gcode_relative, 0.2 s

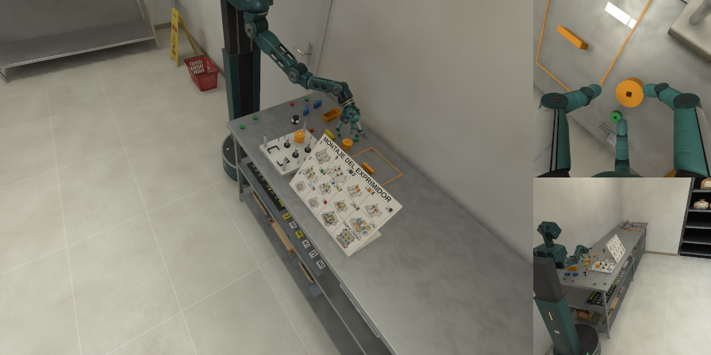R 776 178 89, 34 2 -94, -94 -5 -34, 70, tips 0 -43 152, 38 22 153, -37 21 153. Base. Camera 1411 -731 1005, -52 33 -79, 50 86 3

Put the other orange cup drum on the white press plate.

G91 G1 X0.1 Y0.0 Z-12.0 A0.0 B0.0 C0.0 S69.7
